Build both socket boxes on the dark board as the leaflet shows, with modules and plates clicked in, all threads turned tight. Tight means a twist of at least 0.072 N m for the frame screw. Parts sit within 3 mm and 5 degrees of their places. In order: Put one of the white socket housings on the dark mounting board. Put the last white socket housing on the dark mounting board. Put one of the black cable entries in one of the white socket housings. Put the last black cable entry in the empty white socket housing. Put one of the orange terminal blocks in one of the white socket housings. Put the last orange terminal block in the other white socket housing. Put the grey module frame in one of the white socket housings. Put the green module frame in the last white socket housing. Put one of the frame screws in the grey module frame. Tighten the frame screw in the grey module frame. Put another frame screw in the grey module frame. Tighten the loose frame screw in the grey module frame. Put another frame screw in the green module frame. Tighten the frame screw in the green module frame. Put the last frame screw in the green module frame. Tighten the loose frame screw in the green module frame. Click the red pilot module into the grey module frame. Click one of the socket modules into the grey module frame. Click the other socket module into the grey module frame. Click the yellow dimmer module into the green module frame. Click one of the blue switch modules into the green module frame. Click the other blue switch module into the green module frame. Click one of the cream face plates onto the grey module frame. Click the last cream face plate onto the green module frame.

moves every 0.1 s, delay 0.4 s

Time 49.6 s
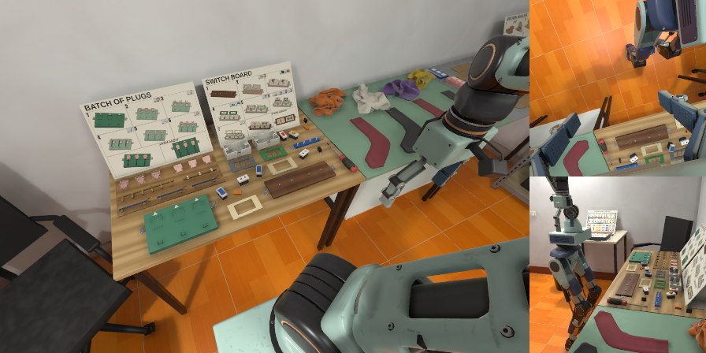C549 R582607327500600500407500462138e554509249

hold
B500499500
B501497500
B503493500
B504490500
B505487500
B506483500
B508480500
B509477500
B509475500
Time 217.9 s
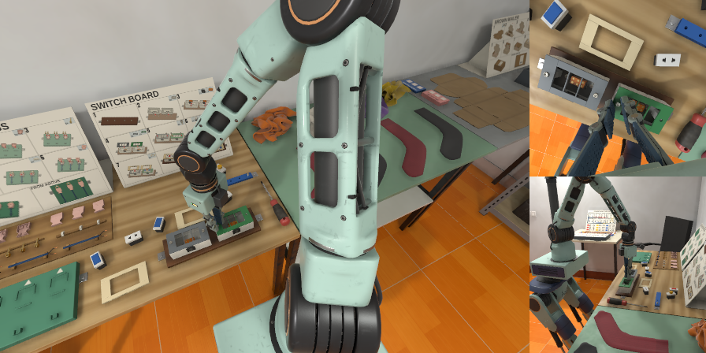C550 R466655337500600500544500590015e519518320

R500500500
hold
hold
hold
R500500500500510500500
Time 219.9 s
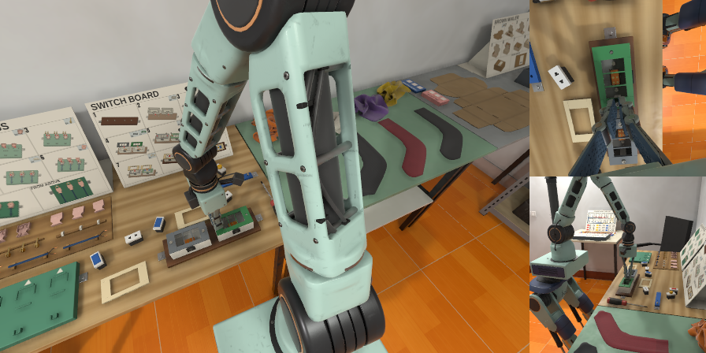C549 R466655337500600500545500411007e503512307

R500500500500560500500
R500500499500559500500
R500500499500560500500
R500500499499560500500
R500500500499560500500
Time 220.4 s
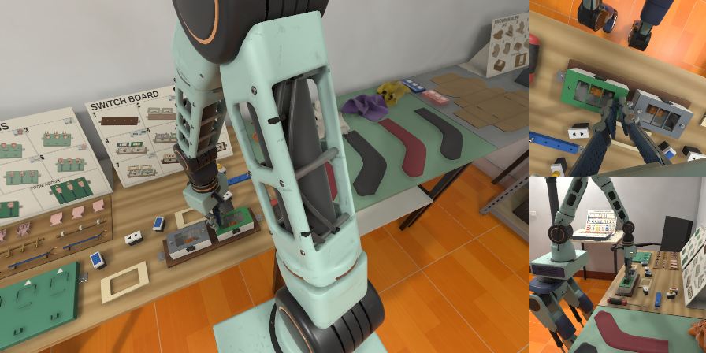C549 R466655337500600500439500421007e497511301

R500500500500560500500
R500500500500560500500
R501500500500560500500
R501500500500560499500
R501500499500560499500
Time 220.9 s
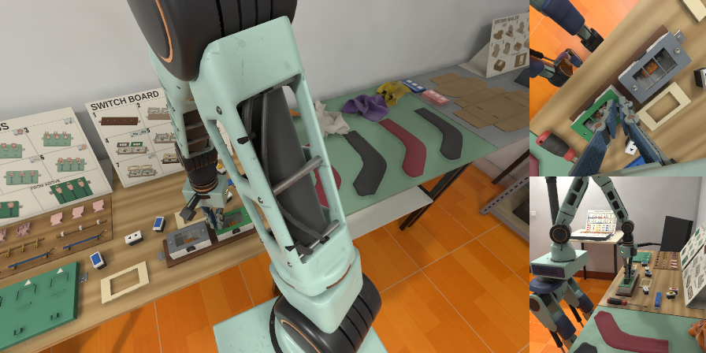C549 R466655337500600500402500520007e491511296

R500500499500560500500
R500500500500560500500
R500501500500560500500
R500501499500560500500
R501500499500559500500
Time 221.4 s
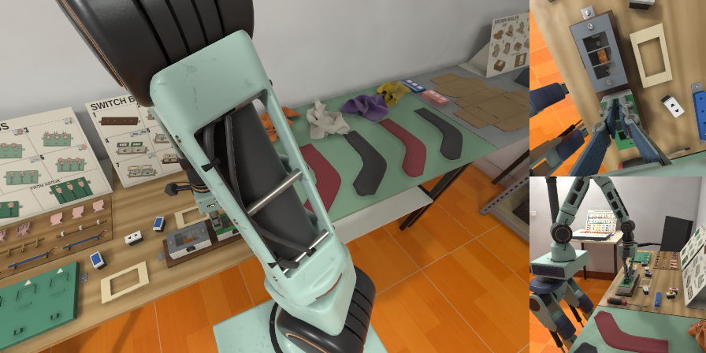C549 R466655337500600500486500599007e482513289

R500500499499560500500
R500501500499551500500e475512483
R500501500500529499500
R500500500
hold
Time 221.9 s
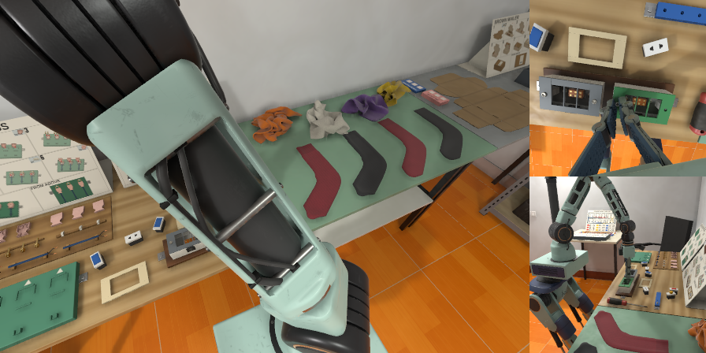C549 R466655337500600500583500556007e474516283

hold
R500500500500500500510
R500500500500500500508
hold
hold
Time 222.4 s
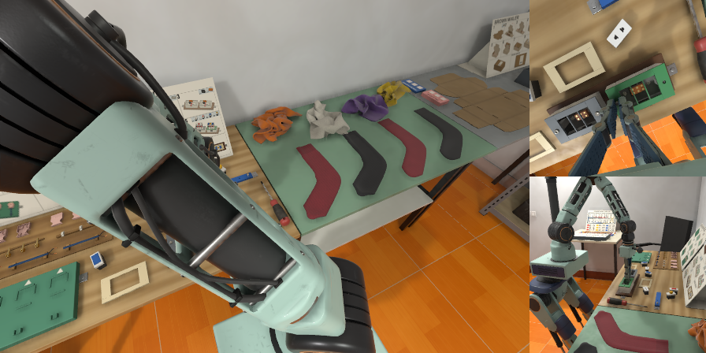C549 R466655337500600500597500523007e469519279

R500500500500497500500
R500500500500481500500
R500500500500463500500
R500499500500454500500
R500499500500452500500
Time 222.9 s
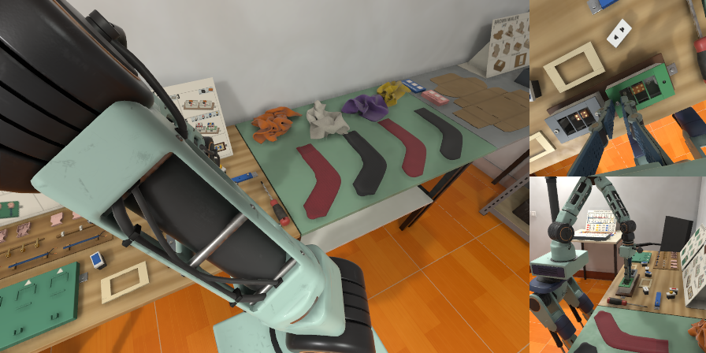C549 R466655337500600500597500523015e469519280

R500500500500451501500
R500500500500451501500
R500500500500452500500
R500501500500452500500
R499501501500451500500
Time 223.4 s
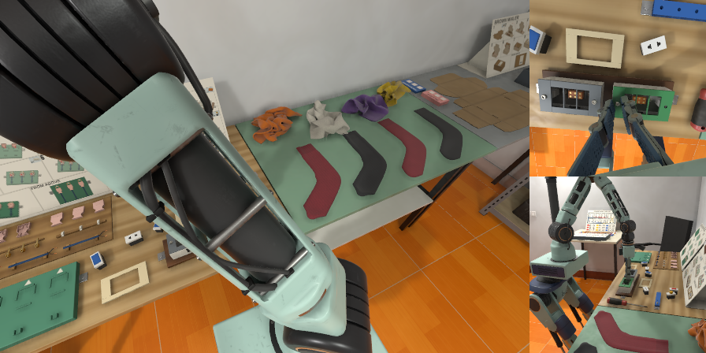C549 R466655337501600500564500576015e474516284

R500501500500454500500
R500501500500470500500
R500500500500489500500
R500500500500498500500
hold
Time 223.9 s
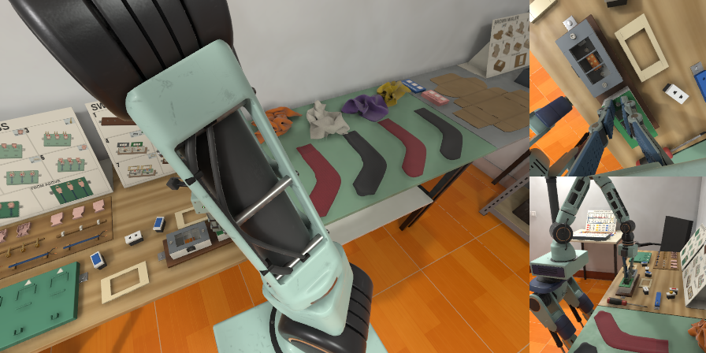C549 R466655337500600500470500595015e483513290

R500501500500500500485
hold
hold
R500500500
hold
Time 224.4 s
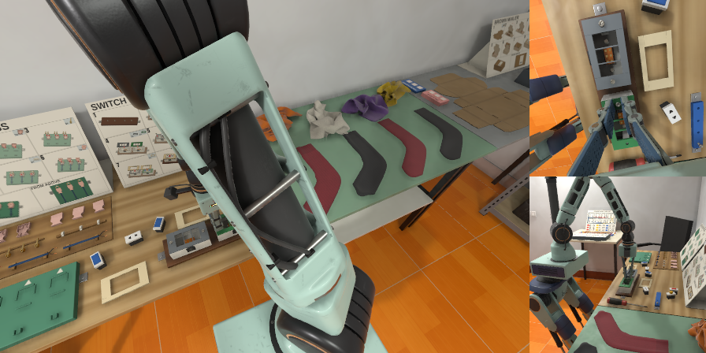C549 R466655337500600500453500588015e484513291

hold
R500500500500503500500
R500500500500519500500
R500500500500537500500
R500500500500547500500
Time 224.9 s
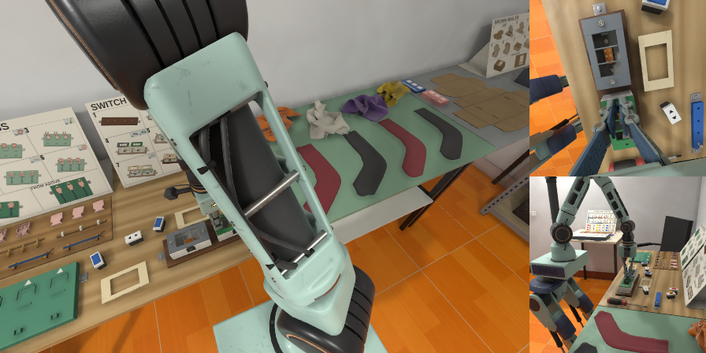C549 R466656337500600500453500588007e483513291

R501500500500549500500
R501500500500549500500
R501500500500549500500
R500500500500549500500
R500501500500549500500
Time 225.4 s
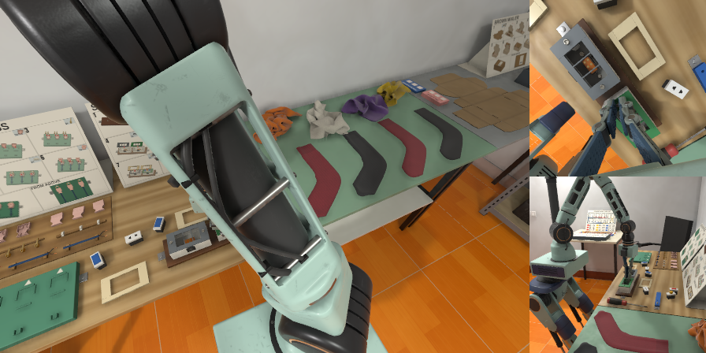C549 R466655337500600500506500600007e480513288

R500501500500549500500
R500500500500547499500e479512484
R500500500499530499500
R500500500500511500500
R500500500500502500500
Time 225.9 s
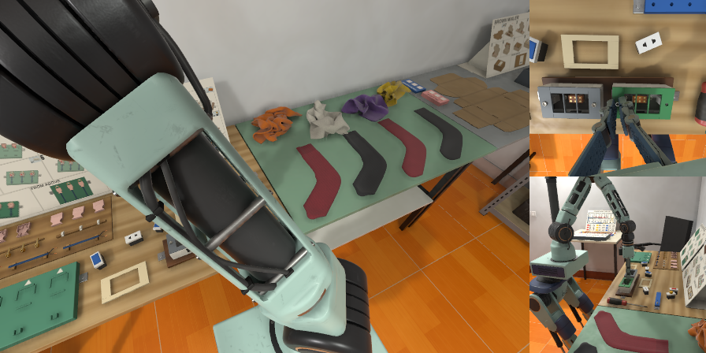C549 R466656337500600500583500556007e473516283

hold
hold
R500500500500500500510
R500500500500500500509
hold
